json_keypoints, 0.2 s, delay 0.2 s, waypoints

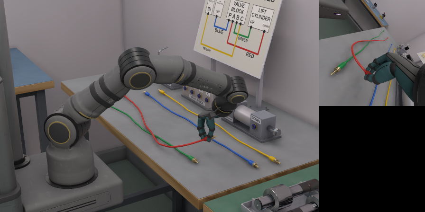R 482 -59 918, 0 0 -100, -7 100 0, 7, tips 13 28 105, 21 47 105, 6 48 106. Base. Camera -360 -1231 1617, 46 80 -38, 87 -50 -1
{"arm": {"points": [482.7, -59.6, 1038.5, 483.2, -73.0, 918.4, 481.4, -46.0, 918.5], "thumb": [13.0, 27.8, 104.8], "index": [20.9, 46.9, 105.3], "middle": [6.5, 47.9, 105.7]}, "base": [0.0, 0.0, 0.000]}

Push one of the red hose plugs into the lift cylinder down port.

{"arm": {"points": [486.0, -59.2, 1037.3, 486.2, -69.3, 917.3, 485.0, -49.3, 917.3], "thumb": [15.5, 53.4, 94.1], "index": [18.0, 36.2, 100.8], "middle": [4.4, 35.9, 99.5]}, "base": [86.4, 3.3, -0.003]}
